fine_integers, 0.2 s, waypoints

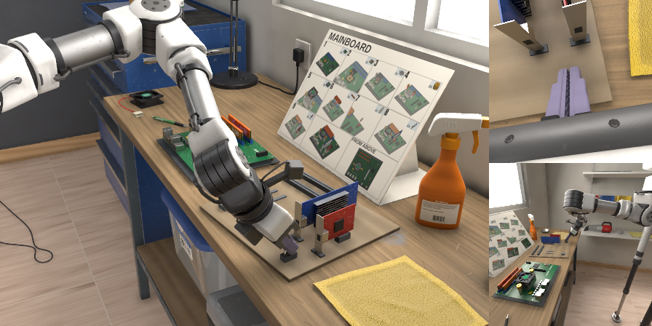R 687 -223 837, 57 7 -82, 13 -99 0, 2. Base. Camera 284 -861 1363, 40 80 -44, 89 -45 -1
68740,-22298,83651,-29551,-1933,-9316,185,0,0,0

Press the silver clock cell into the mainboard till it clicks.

68720,-22133,85451,-29721,-1742,-9381,5,2,7,0
